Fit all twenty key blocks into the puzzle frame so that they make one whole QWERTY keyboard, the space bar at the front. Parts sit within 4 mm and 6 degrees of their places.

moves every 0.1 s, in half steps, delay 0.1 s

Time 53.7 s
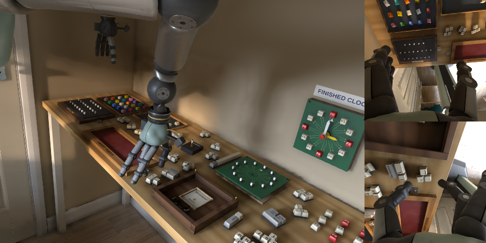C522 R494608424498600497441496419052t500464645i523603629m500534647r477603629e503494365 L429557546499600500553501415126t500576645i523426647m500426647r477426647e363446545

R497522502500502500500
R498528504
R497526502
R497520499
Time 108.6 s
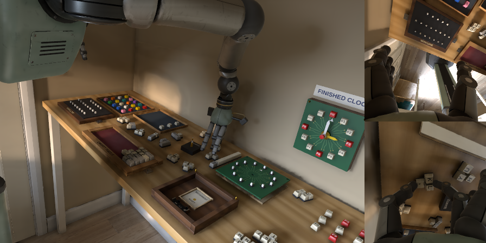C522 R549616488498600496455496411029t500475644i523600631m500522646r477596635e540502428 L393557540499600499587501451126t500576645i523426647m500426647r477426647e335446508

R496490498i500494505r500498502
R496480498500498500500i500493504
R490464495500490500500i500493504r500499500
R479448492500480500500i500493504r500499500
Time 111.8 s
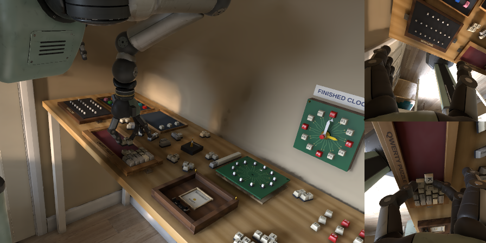C522 R465607460503600502576496565028t500476645i523578645m500522646r477583643e522490450 L392557541499600499587500451126t500576645i523426647m500426647r477426647e336446508

R501500497500498500500
hold
hold
hold
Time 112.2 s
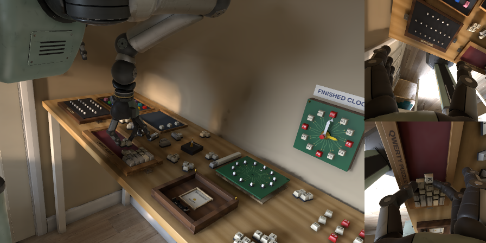C522 R465608460503600502574496567028t500476645i523578645m500522646r477583643e522491450 L392557540499600499587501451126t500576645i523426647m500426647r477426647e336446508

R501502497500502500500
R501506497501502502500
R501512497501502502500
R501516497501502502500
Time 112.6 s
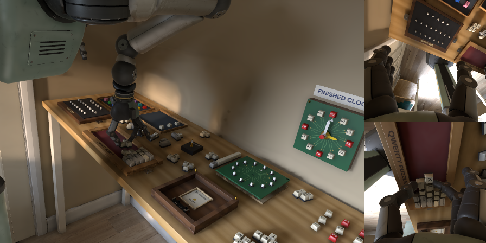C522 R465609460502600503575497566028t500476645i523578645m500522646r477583643e522491450 L392557540499600499587500451126t500576645i523426647m500426647r477426647e336446508

R501516497
R501514497
R501510497
R500508496
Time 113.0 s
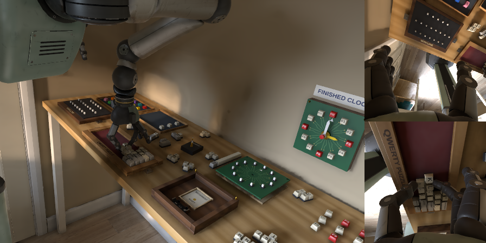C522 R465612460502600503576497565028t500476645i523578645m500522646r477583643e522494450 L393557540499600499587501451126t500576645i523426647m500426647r477426647e336446508

R500506496
hold
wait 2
Rt500504499m500494499
Rt500501500m500499500
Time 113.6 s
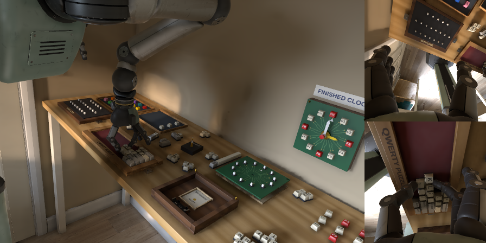C522 R465614460502600503576497565028t500476645i523578645m500522646r477583643e522495450 L392557540499600499587501451126t500576645i523426647m500426647r477426647e336446508

Rt500499500m500501500
Rt500499500
Rt500499500
R501498497t500498500m500501500
R501490497t500494500i500502499m500505500r500501499
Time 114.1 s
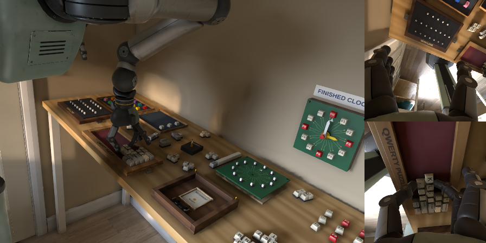C522 R465614460502600503576497565032t500474645i523578645m500524646r477583643e522495450 L392557540499600499587501451126t500576645i523426647m500426647r477426647e336446508

R500480500t500491500i500513493m500509500r500510494
R496468509500508500500t500492500i500516490m500509500r500513492
R495460522502516499500i500516490r500512492
R489460544502530499500t500497500i500512491r500508494
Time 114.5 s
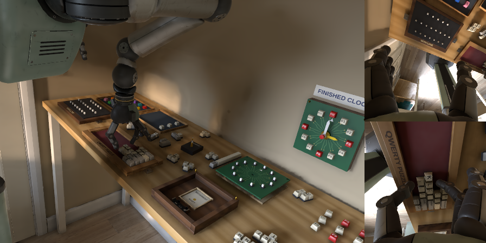C522 R464610461502600503577497564046t500467645i523588640m500531647r477591639e522493450 L393557540499600499587501451126t500576645i523426647m500426647r477426647e336446508

R484468566500542500500i500508494
R479482585500552500500i500506495r500504497
R480494594500558500500i500504497r500504496
R478498595500560500500r500504496
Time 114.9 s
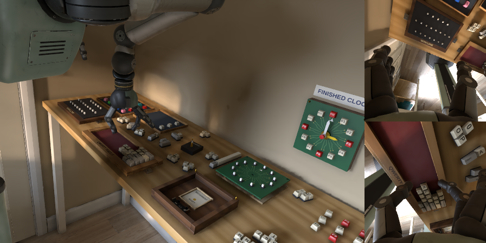C522 R461603475503600502593496538051t500465645i523600631m500534647r477598633e517489454 L392557540499600500587501451126t500576645i523426647m500426647r477426647e336446508

R476498596502560499500
R477498593502560499500
R477498598503562501500
R479504597503562501500
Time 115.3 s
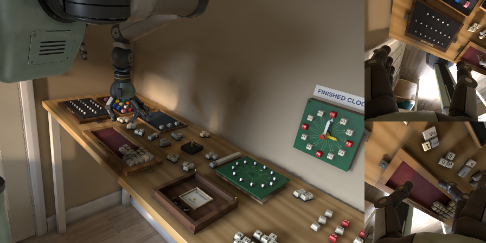C522 R456603496504600500600496493051t500465645i523602629m500534647r477598633e506493461 L392557540499600499587501451126t500576645i523426647m500426647r477426647e336446508

R480512594502560499500
R482520586502554499500
R483526576503546501500
R490526553503534501500
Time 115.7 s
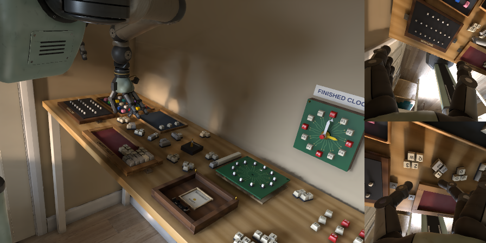C522 R450606517503600498587496450051t500465645i523602629m500534647r477598633e491501467 L392557541499600500587501451126t500576645i523426647m500426647r477426647e336446508

R495518531502520499500
R500508512502510499500
hold
hold
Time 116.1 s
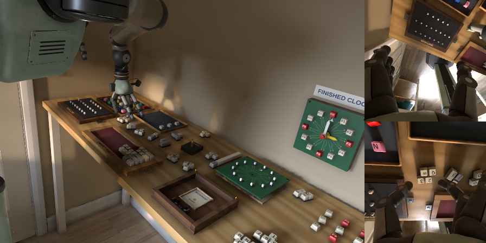C522 R448610525503600497576496435051t500465645i523602629m500534647r477598633e481506469 L392557540499600499587501451126t500576645i523426647m500426647r477426647e336446508

hold
hold
R498508497t500502500m500498500
R497518495t500505500m500495500
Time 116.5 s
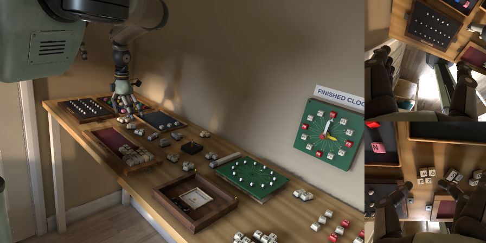C522 R449611525503600498576496435051t500465645i523602629m500534647r477598633e481506469 L393557540499600499587501451126t500576645i523426647m500426647r477426647e336446508

R496524493t500509500m500492500
R497522495t500511500m500489500
R500512496t500502500m500498500
R501504497t500505499i500498502m500493499r500503497
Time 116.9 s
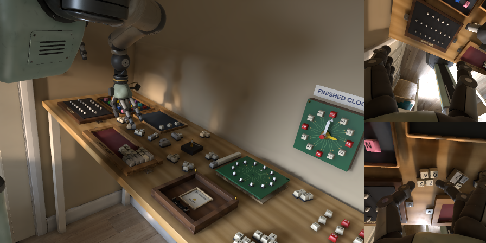C522 R448615525503600498576496435037t500472645i523602629m500527647r477598633e479509469 L392557540499600499587500451126t500576645i523426647m500426647r477426647e336446508

Rt500502500i500501500m500498500r500505496
Rt500505500m500495500
Rt500502499m500497499r500504496
R502496496t500505498i500498501m500492497r500501499
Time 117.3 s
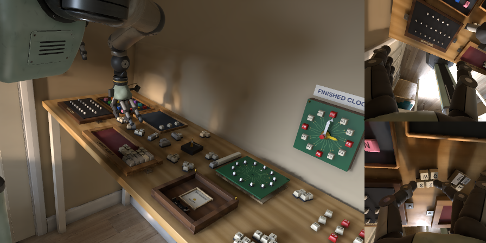C522 R448616525503600498576496435031t500475645i523602630m500524647r477600632e479510469 L392557540499600499587500451126t500576645i523426647m500426647r477426647e336446508

R502490496500502500500t500508497i500495505m500487495r500496503
R501480495501504502500i500492506m500488496r500494505
R501470490501512502500t500508498i500493505m500488497r500494505
R502466487500524500500i500493505r500496503
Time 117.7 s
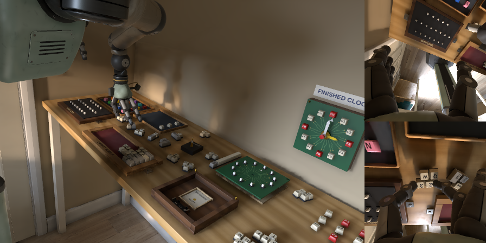C522 R448614525503600498575496434029t500475644i523596635m500522646r477595636e480509469 L392557541499600499587500451126t500576645i523426647m500426647r477426647e336446508

R502468485500538500500i500493504r500497502
R502476480500548500500i500493504r500497502
R502486476500556500500i500493504e517490497
R503496475501558502500i500493504r500498501e520492498
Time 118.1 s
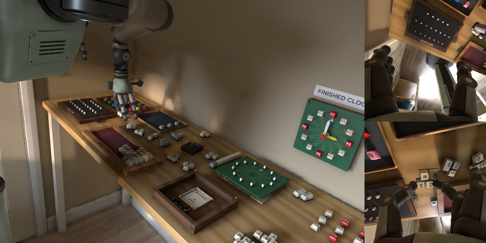C522 R448608522502600497555496417029t500475644i523587641m500522646r477590639e485506468 L392557540499600499587500451126t500576645i523426647m500426647r477426647e336446508

R504498476501560502500e520492495
R504498476500560500500i500496502r500498501e520500490
R504498476500560500500r500496502e517500494
R503500475500562500500e517498494
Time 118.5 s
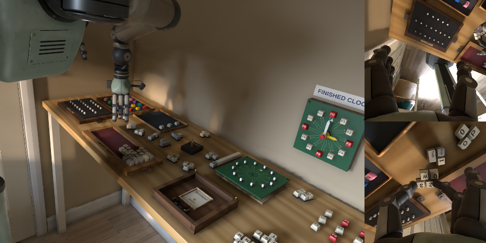C522 R449607517500600496514496401029t500475644i523581644m500522646r477587641e491505467 L392557540499600499587500451126t500576645i523426647m500426647r477426647e336446508

R502498476500560500500i500498501r500496502e520502490
R502498476501560502500r500496502e523500491
R503498475501560502500e520500495
R504498476502560499500r500497502
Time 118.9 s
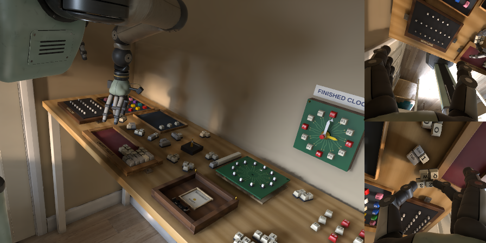C522 R449608513498600496468496405029t500475644i523579645m500522646r477583643e496504465 L392557540499600499587500451126t500576645i523426647m500426647r477426647e336446508

R503498477500560500500
R502500476500558500500
R503500475500560500500r500500499e521508488
R503498475501560502500e520500490
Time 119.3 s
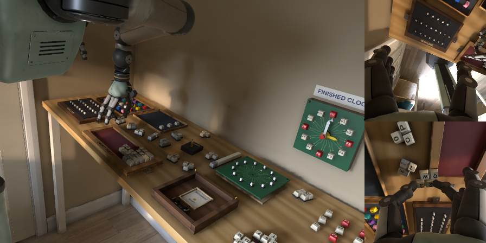C522 R450608508497600497430496429029t500475644i523578645m500522646r477580645e501507463 L392557540499600499587500451126t500576645i523426647m500426647r477426647e336446508

R504498476501560502500e518504491
R503498477500560500500r500498501e515510491
R504498476500560500500e513496494
R503500475500560500500e517498490
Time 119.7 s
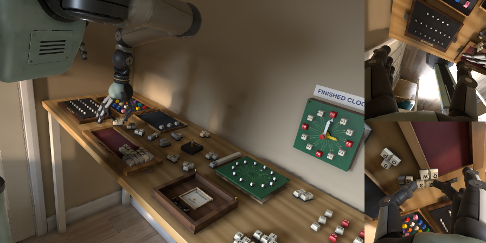C522 R451607503496600499406496467029t500475644i523578645m500522646r477580644e506508460 L392557540499600499587501451126t500576645i523426647m500426647r477426647e336446508

R503498475502560499500e518512487
R503498477503560501500e515504491
R502500476501560502500e511492495
R504498476500560500500
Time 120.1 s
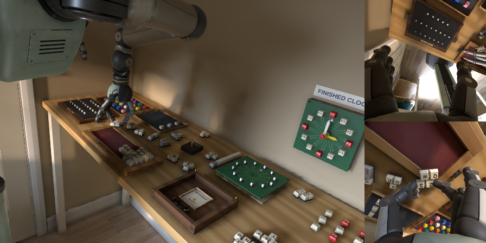C522 R451608499496600501401496512029t500475644i523578645m500522646r477578645e509508458 L392557540499600499587500451126t500576645i523426647m500426647r477426647e336446508

R503498475500560500500
R503498477501558502500e510496494
R503500477501554502500e507492496
R503498482500546500500e505498497
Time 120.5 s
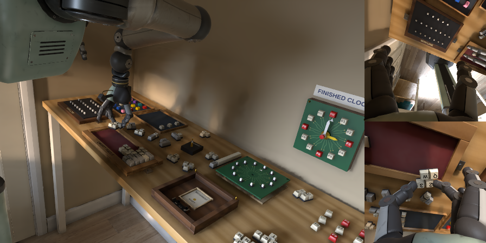C522 R452608494497600502416496554029t500475644i523578645m500522646r477578645e512508456 L392557540499600499587500451126t500576645i523426647m500426647r477426647e336446508

R501500486500532500500
R499498491500520500500
R501498495
hold
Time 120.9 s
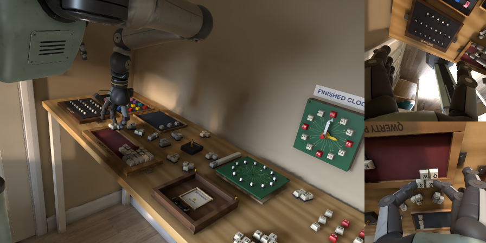C522 R452608492498600503433496574029t500475644i523578645m500522646r477578645e513508456 L392557540499600499587500451126t500576645i523426647m500426647r477426647e336446508

hold
hold
R500502496499500503500
R500508496499500505500
R500514496499500505500
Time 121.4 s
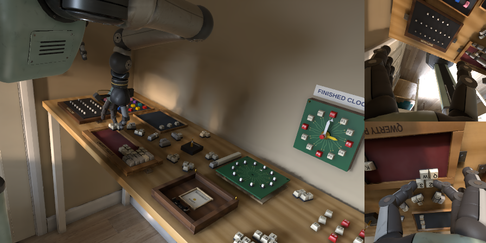C522 R452608491497600502433496574029t500475644i523578645m500522646r477578645e514509455 L392557540499600499587500451126t500576645i523426647m500426647r477426647e336446508

R502518496500500504500
R501516497
R501514497
R501512497
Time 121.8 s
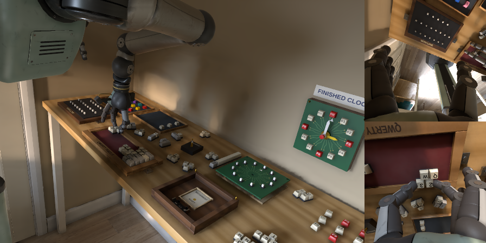C522 R452612491494600502434494575029t500475644i523578645m500522646r477578645e515511454 L393557540499600499587501451126t500576645i523426647m500426647r477426647e336446508

R501510497
R502506499
hold
hold
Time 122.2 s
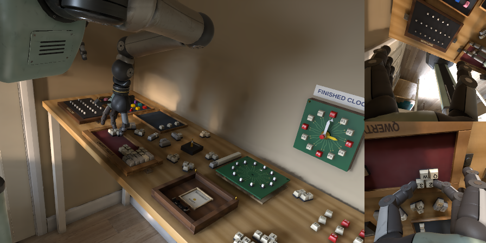C522 R452614491494600502433494574029t500475644i523578645m500522646r477578645e514513454 L392557540499600499587500451126t500576645i523426647m500426647r477426647e336446508

Rt500506498m500491497
Rt500502499m500497499
Rt500499500m500501500
hold
Rt500499500m500501500
Rt500499500
R501492497t500497500m500503500
R502480499t500496500
R512466500t500497500i500504498m500503500r500505498
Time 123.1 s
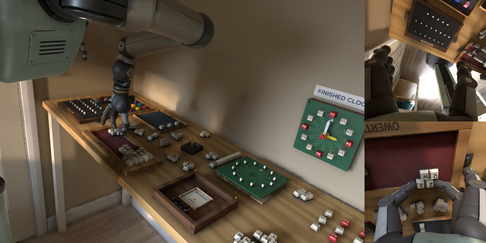C522 R452614491494600502433494574034t500473644i523578645m500525646r477578645e515513454 L392557540499600499587501451126t500576645i523426647m500426647r477426647e336446508

R527458502t500499500i500514492r500514492
R551462507i500517489r500514492
R574468514i500516489r500513491
R595480517i500512491r500512491e541474468
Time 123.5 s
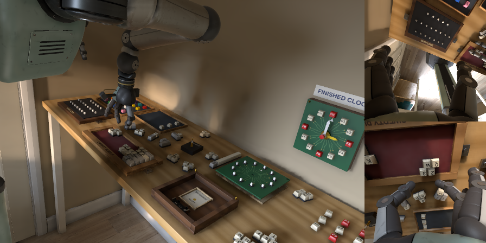C522 R458606493494600502433494574039t500471644i523589639m500528646r477589640e519508451 L392557540499600499587500451126t500576645i523426647m500426647r477426647e336446508

R604492521r500510492e539478467
R611498521502502499500i500505496e536486467
R613498520e533488466
R611498521
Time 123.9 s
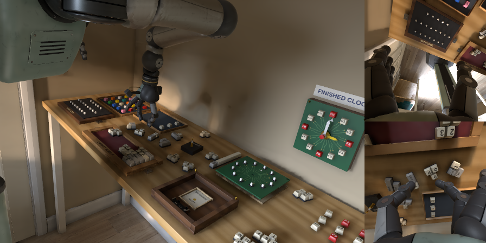C522 R480604498494600502434494575039t500471644i523601630m500528646r477601630e528503444 L393557540499600499587501451126t500576645i523426647m500426647r477426647e336446508

R608500521r500501499
R610498520501502497500
R611498521
R610504522
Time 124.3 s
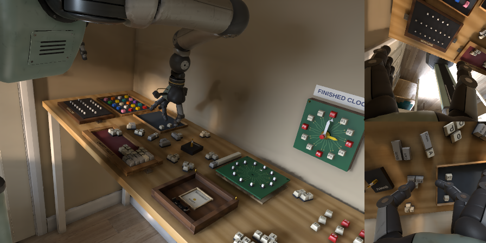C522 R504604503494600503434494575039t500471644i523602629m500528646r477602629e534501438 L393557540499600499587501451126t500576645i523426647m500426647r477426647e336446508

R608514521
R599522517501502497500
R582526516e478516522
R556524511e478516522
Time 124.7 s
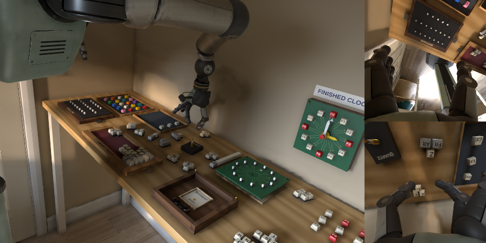C522 R528607509495600503435494576039t500471644i523602629m500528646r477602629e533503438 L393557540499600500587501451126t500576645i523426647m500426647r477426647e335446508

R536518506502500499500e483512518
R515510502e487510510
R503502498
hold
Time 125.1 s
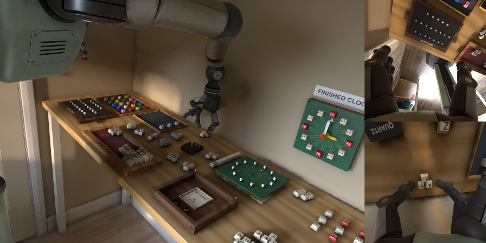C522 R537612511495600504435494576039t500471644i523602629m500528646r477602629e530505441 L393557540499600500587501451126t500576645i523426647m500426647r477426647e335446508

hold
hold
R498506497t500503500m500497500
R498516497502502499500t500506500m500494500
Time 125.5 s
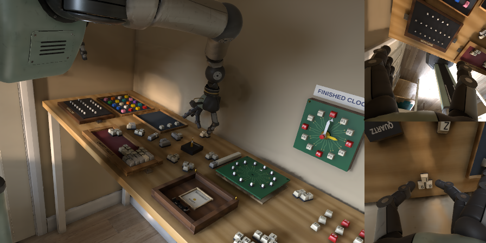C522 R537612511496600504435494576039t500471644i523602629m500528646r477602629e530505441 L393557540499600499587501451126t500576645i523426647m500426647r477426647e335446508

R498520497t500509500m500490500
R498518497502502499500t500511500m500489500
R498510497t500511500m500488500
Rt500503500m500499500
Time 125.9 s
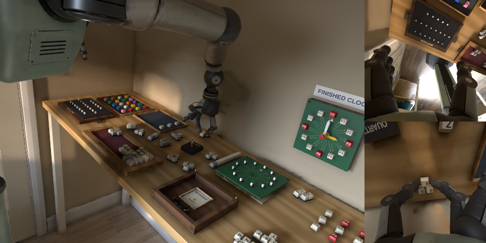C522 R536616511496600505436494577019t500480645i523602629m500517646r477602629e530508441 L393557540499600499587501451126t500576645i523426647m500426647r477426647e335446508

R499498498t500504499i500498502m500494498r500498502
Rt500507498i500494505m500489496r500496504
Rt500508497m500486495r500494505
Ri500494505m500489496r500494505
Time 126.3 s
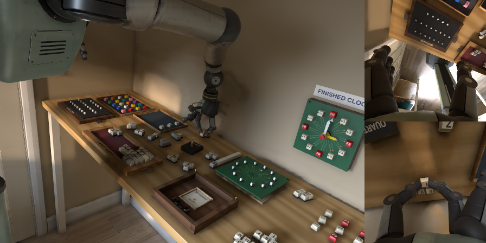C522 R536616511496600505436494577010t500484644i523599632m500512646r477600631e530508441 L393557540499600499587501451126t500576645i523426647m500426647r477426647e335446508

Ri500494505r500494505
Rt500507497i500493505r500494505
Ri500493505r500493505
R498496497
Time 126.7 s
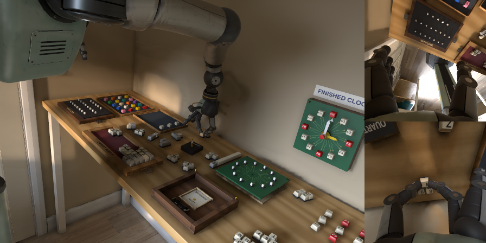C522 R536616511496600505436494577010t500484644i523591638m500512646r477593637e530508441 L393557540499600499587501451126t500576645i523426647m500426647r477426647e335446508

R497490495i500495503m500489496
R493480492i500497502r500496502
R479466485t500507498r500496502
R460458473i500498501r500495503
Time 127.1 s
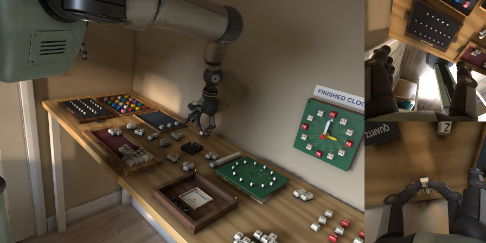C522 R535613510497600505436494577010t500485644i523587641m500512646r477587641e531507440 L393557540499600499587501451126t500576645i523426647m500426647r477426647e335446508

R437462458i500499500r500495503
R418470447
R405482440i500498501r500498501e520490471
R401492441500498500500i500496502e511496484
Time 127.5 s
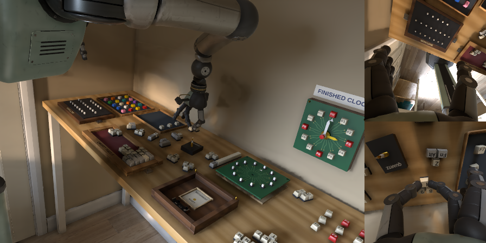C522 R521606501497600505436494577010t500484644i523585642m500512646r477582644e538502432 L393557540499600499587501451126t500576645i523426647m500426647r477426647e335446508

R400500439e508504486
R401502436e503510493
R401500436i500497501r500499500e498512501
R403500440e493508511
